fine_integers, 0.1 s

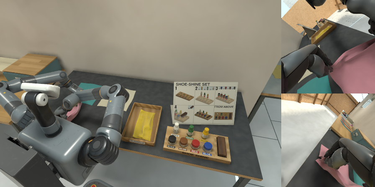R 267 299 88, 0 4 -100, -21 98 4, 0, tips 17 38 123, 24 54 125, 6 52 124, -14 43 56. L 458 315 103, -1 -3 -100, -19 98 -2, 0, tips 17 -33 123, 23 -47 124, 6 -44 123, -14 -43 56. Base. Camera -182 -542 994, 66 35 -66, 44 -90 -3
26714,29863,8838,-3294,31191,586,0,1735,3846,12290,2411,5412,12485,560,5213,12383,-1356,4282,5649,45753,31473,10284,2936,-31167,400,0,1683,-3274,12303,2346,-4687,12373,560,-4390,12274,-1354,-4253,5614,0,0,0

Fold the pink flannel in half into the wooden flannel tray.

26720,29880,8863,-3295,31194,578,0,2136,6853,10788,2313,3631,11687,560,3878,11645,-1336,4216,5651,45761,31472,10293,2940,-31154,408,0,2066,-6392,10977,2229,-3187,11697,560,-3282,11571,-1343,-4258,5606,1,1,-1
